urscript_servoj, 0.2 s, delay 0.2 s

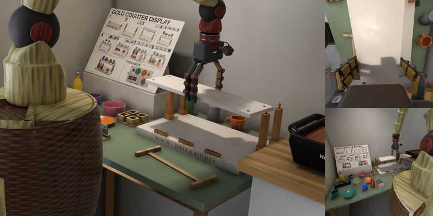R joints 34 16 32 93 0 39 -104, 488 -304 161, -1 0 -100, 94 -33 -1, 119. Torso joints 260. Base. Camera -961 -854 635, 85 41 -32, 45 -89 5
servoj([0.5868, 0.2738, 0.5618, 1.6233, -0.0023, 0.6875, -1.8223])
rq_move(26)
set_torso([0.260])
set_base([0.000, 0.000, 0.0000])

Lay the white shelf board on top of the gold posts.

servoj([0.5092, 0.4480, 0.4543, 1.3787, -0.0031, 0.8525, -1.7895])
rq_move(47)
set_base([0.000, 0.000, 0.0005])
